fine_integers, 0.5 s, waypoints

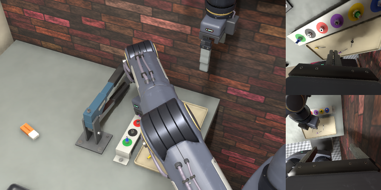R 349 -278 1032, 0 0 -100, 0 -100 0, 110. L 416 -142 830, -38 19 -91, -42 -91 -1, 4. Camera 151 464 1688, 32 -60 -74, -89 -46 -2
34889,-27794,103208,-31402,-3,26,11000,41612,-14240,83034,-29023,6353,6450,353

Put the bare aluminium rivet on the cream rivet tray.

34865,-27781,103218,-31407,-3,15,11000,41166,-14239,82203,-28517,6458,7878,33
